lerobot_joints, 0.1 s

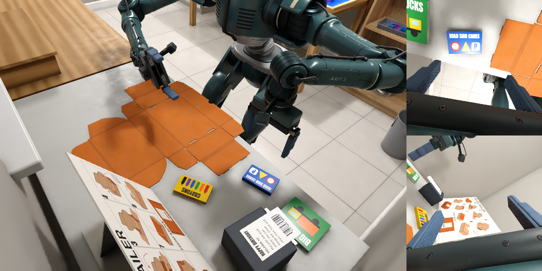R joints 68 28 -87 96 47 20 -52, 489 108 210, 23 95 23, 18 -27 94, 110. L joints 88 80 -80 111 93 -98 31, 387 397 135, 0 0 -100, 0 -100 0, 110. Torso joints 265. Base. Camera 861 638 653, -49 -49 -72, -74 67 5
{"right_j1.pos": 68.2, "right_j2.pos": 28.3, "right_j3.pos": -87.0, "right_j4.pos": 96.1, "right_j5.pos": 47.2, "right_j6.pos": 20.0, "right_j7.pos": -52.4, "right_grip.pos": 100, "left_j1.pos": 88.0, "left_j2.pos": 80.3, "left_j3.pos": -79.7, "left_j4.pos": 110.8, "left_j5.pos": 92.7, "left_j6.pos": -97.9, "left_j7.pos": 30.7, "left_grip.pos": 100, "t1.pos": 265.0, "forward.pos": 0.0, "left.pos": 0.0, "turn_left.pos": 0.0}

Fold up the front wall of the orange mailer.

{"right_j1.pos": 67.7, "right_j2.pos": 27.9, "right_j3.pos": -87.0, "right_j4.pos": 96.4, "right_j5.pos": 61.6, "right_j6.pos": 4.6, "right_j7.pos": -38.9, "right_grip.pos": 100, "left_j1.pos": 88.0, "left_j2.pos": 80.3, "left_j3.pos": -79.7, "left_j4.pos": 110.8, "left_j5.pos": 92.7, "left_j6.pos": -97.9, "left_j7.pos": 30.7, "left_grip.pos": 100, "t1.pos": 265.0, "forward.pos": -0.2, "left.pos": 0.1, "turn_left.pos": 0.0}
